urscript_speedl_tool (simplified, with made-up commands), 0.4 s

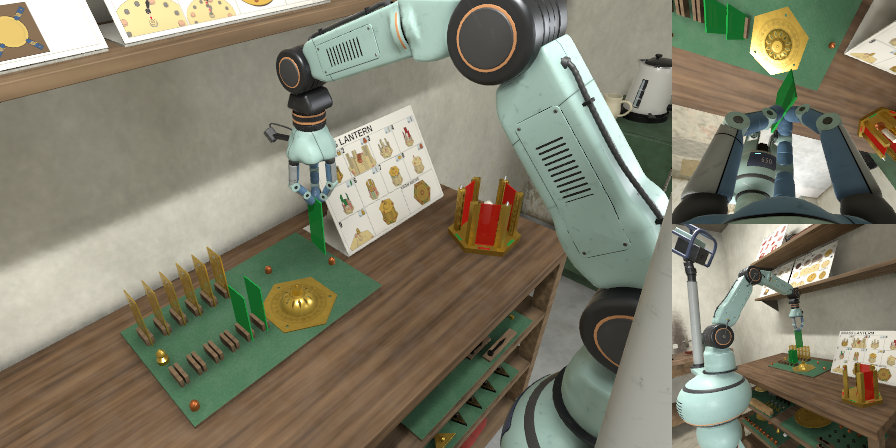R -64 475 779, -1 100 1, 85 1 52, 0, tips 0 -8 146, 6 4 145, -5 4 146. Base. Camera 1587, -3 57 82, 100 5 0

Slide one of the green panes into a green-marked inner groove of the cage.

speedl(in_tool([0.004, 0.235, 0.001, 0.02, -0.01, 0.13]), a=5)
rq_move(222)
set_thumb([0.000, 0.000, 0.000])
set_index([0.000, 0.000, 0.000])
set_middle([0.000, 0.000, 0.000])
set_base([0.000, 0.000, 0.000])
